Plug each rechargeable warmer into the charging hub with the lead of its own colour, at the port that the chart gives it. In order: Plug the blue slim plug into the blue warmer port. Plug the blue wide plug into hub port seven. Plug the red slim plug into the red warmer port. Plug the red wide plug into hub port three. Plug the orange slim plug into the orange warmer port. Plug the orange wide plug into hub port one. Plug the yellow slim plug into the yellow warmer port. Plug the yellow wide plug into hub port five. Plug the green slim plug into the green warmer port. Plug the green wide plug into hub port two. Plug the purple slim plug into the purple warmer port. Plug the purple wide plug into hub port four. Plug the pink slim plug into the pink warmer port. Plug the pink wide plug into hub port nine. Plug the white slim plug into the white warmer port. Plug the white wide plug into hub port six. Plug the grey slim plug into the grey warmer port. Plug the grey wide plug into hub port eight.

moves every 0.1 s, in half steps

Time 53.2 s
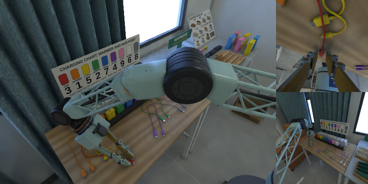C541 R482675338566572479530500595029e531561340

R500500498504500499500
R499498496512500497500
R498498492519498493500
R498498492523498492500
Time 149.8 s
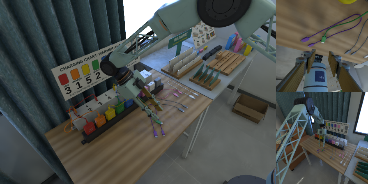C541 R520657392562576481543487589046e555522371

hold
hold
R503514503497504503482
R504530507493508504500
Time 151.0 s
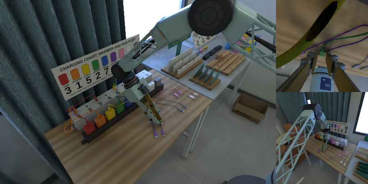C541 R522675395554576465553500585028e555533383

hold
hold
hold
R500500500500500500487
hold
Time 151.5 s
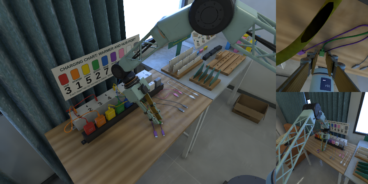C541 R522675395554577466553500585027e555532383

hold
hold
R500498500
R502492501
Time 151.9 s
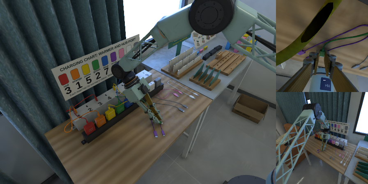C541 R522674395554577466553500585017e555532383

R507484502
R519484504499500496500
R531490507496500493500
R535500508494500491500
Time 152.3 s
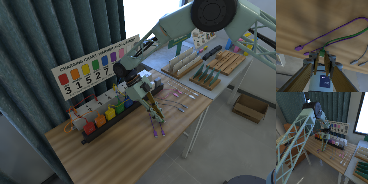C541 R526672396556575465553500585017e556530384

R533508509494500493500
R521514503497500495500
R511518502
R502516501
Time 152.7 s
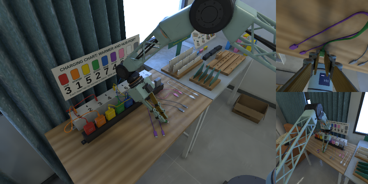C541 R530675397558572463553500584017e557532387

R500514502
R500512500
R500516500
R500514500500500500491
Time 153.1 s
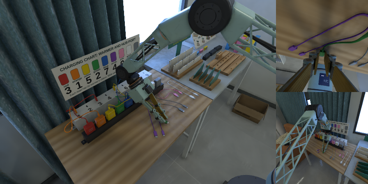C541 R530676397559572463553500585017e556534387

R500512500500500500492
R500512500500500502492
hold
hold
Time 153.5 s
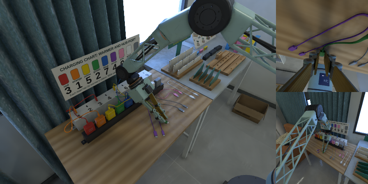C541 R530676397559572463553500585016e556534387

hold
hold
hold
R500504500501498504500
R500492500501496506500
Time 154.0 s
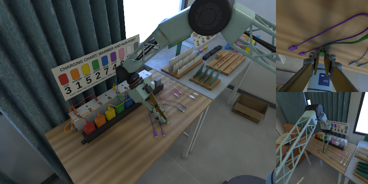C541 R530676397558572463553501585016e556534387

R494470501501492512500
R486444503500490516500
R474424504500486525500
R463418507499482529500
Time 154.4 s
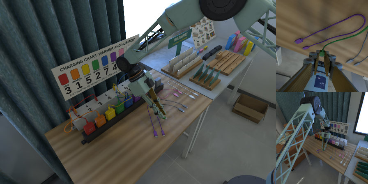C541 R526664398551580468545508589016e561522383

R453412509498480533500
R449414510498480533500
R447412511498480533500
R446414513498480533500
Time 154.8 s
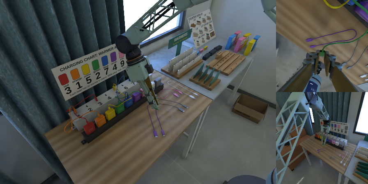C541 R516646400535590473528518594016e570504378

R448414513496480536500
R448414513496480536500
R446418515496480536500
R445426519498480535500
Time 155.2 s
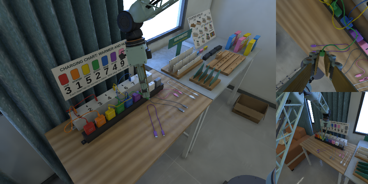C541 R505629402517595475508524597016e579491374

R446440523498480535500
R445450528496480536500
R442464534497480538500
R441470539497480538500
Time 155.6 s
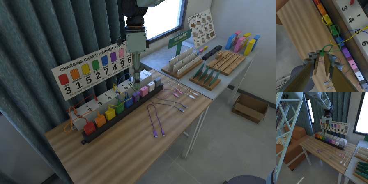C541 R493619408498597474487525596016e586486375

R441476539497482538500
R441478539497482538500
R441478537499480537500
R439480535499480537500
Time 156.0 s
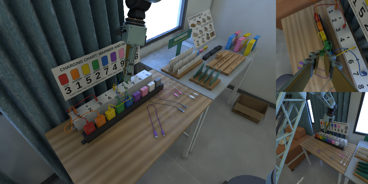C541 R481614416479593471467521592016e588486380

R433492522498482535500
R426504508496484536500
R419520487498484533500
R411532470497486532500
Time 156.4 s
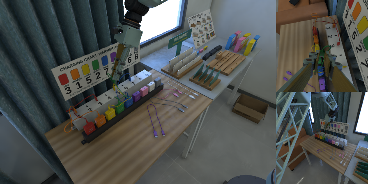C541 R468614417466588466453515587016e586492384

R406542459497486530500
R405546455497486530500
R405548455497486532500
R408550459497488532500
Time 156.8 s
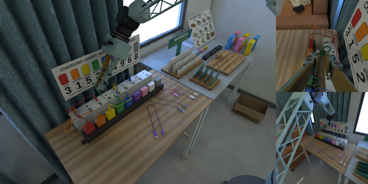C541 R446624407454579459440505580016e576502385

R421558470496488528500
R434570481496490526500
R452584495497492521500
R466588506497496515500
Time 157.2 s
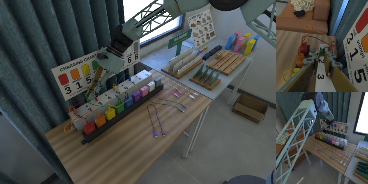C541 R435636404447572455433498575016e567516388

R474574519498500509500
R475558525
R474534527500502502500
R475518525
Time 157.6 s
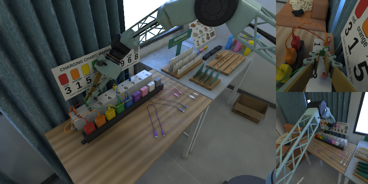C541 R429648409446570453433497574016e562529393

R483508516
R492504508
R497502503
hold
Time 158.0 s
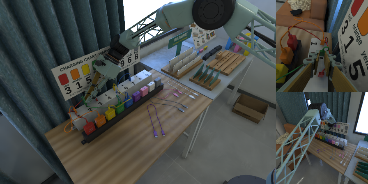C541 R427648410445570454433496574016e561532394

R500500502500500502500
hold
hold
hold
R500506500
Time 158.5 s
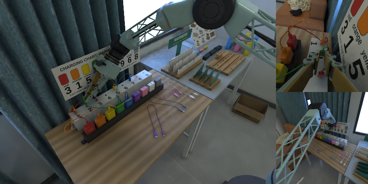C541 R427648411444569454433496574016e561532394

R500512500
R500516498
R500516500
R500516500
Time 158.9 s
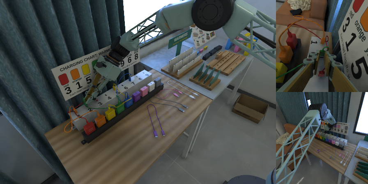C541 R427651410444569454433496574016e561534395

R500516500
R500514500
R500514500
R500514498
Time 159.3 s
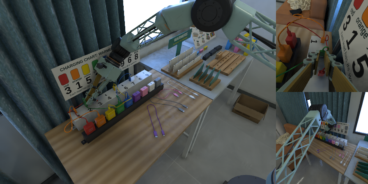C541 R427652411444569454433495574016e561535395

R500514498
hold
hold
R500520498
R500524498
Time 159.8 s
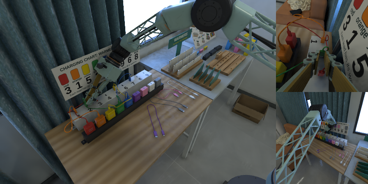C541 R427652411444568454433495574016e561535395

R500528498
R500532498
hold
R500526498
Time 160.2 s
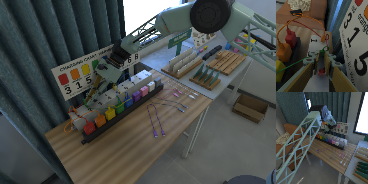C541 R427654411443567453433495574016e560536396

hold
hold
R500516498
R500512498
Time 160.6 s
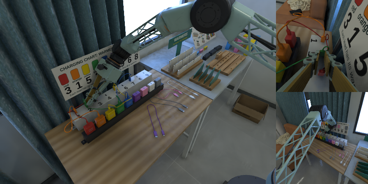C541 R427654411443568453433495574016e560536396

R500506498
R500502500501500498513
hold
R500502500500500500500
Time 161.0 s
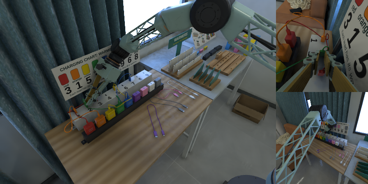C541 R427654411445570454433496574016e560536395

hold
R500500500
R505496503
R513486509
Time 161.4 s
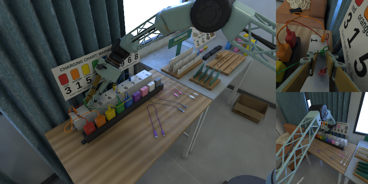C541 R427653411444569454434496575029e560535395

R526470521
R536456530
R536456530
R526468521
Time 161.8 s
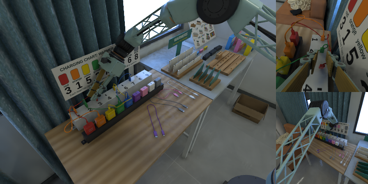C541 R434646416444569455434495575029e566528397

R513484509
hold
hold
hold
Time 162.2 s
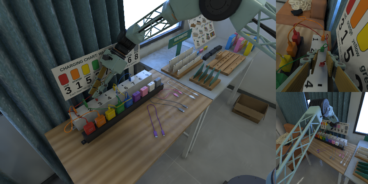C541 R435644417444569454433496575029e567527398

R506490499500502498500
R513478495499504496500
R526456488498506492500
R537442483495510489500
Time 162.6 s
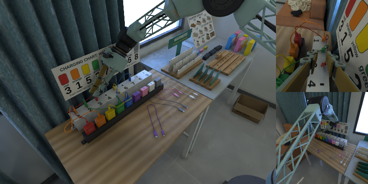C541 R438640416445570455435498576029e569521396

R546436479494514483500
R551442480492518477500
R549456480491520473500
R549470480491522469500
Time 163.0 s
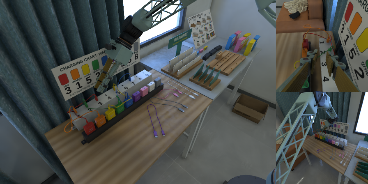C541 R447628412448574458447510584029e576506390

R547480480491522469500
R545484481489524470500
R545484483488524468500
R545484483488524468500
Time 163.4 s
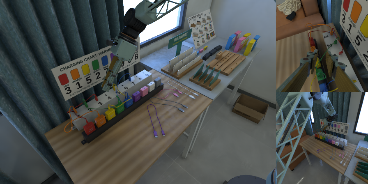C541 R457624409455581461466525591029e580497385

R545484483490524467500
R545486483491524469500
R546486485491524469500
R548492484488524468500
